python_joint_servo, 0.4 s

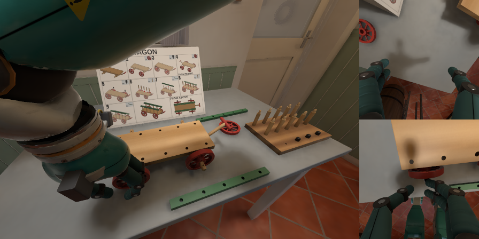R joints 97 12 -97 99 -105 68 11, 308 106 811, 10 3 -99, 18 -98 -1, 22, tips 0 -19 146, 12 21 147, -12 18 146. L joints 71 77 -70 104 -92 77 -104, 443 326 882, 1 0 -100, -85 -53 0, 122, tips 0 70 145, 12 -69 147, -12 -69 147. Torso joints 479. Base. Head -3 36. Camera 195 -5 1050, 81 -4 -58, -5 -100 0
right.servo_j([1.692, 0.206, -1.685, 1.735, -1.826, 1.194, 0.188])
right.gripper.move(0.022)
right.move_thumb(0.000, -0.019, 0.146)
right.move_index(0.012, 0.021, 0.147)
right.move_middle(-0.012, 0.018, 0.146)
left.servo_j([1.238, 1.338, -1.228, 1.819, -1.610, 1.336, -1.823])
left.gripper.move(0.122)
left.move_thumb(0.000, 0.070, 0.145)
left.move_index(0.012, -0.069, 0.147)
left.move_middle(-0.012, -0.069, 0.147)
torso.move(0.479)
base.move(0.000, 0.000, 0.000)
head.move(-0.051, 0.620)

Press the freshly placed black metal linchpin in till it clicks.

right.servo_j([1.678, 0.213, -1.688, 1.719, -1.811, 1.182, 0.158])
right.gripper.move(0.025)
right.move_thumb(0.000, -0.020, 0.146)
right.move_index(0.012, 0.027, 0.150)
right.move_middle(-0.012, 0.018, 0.147)
left.servo_j([1.240, 1.339, -1.226, 1.818, -1.609, 1.337, -1.824])
left.gripper.move(0.121)
left.move_thumb(0.000, 0.069, 0.145)
head.move(-0.053, 0.619)
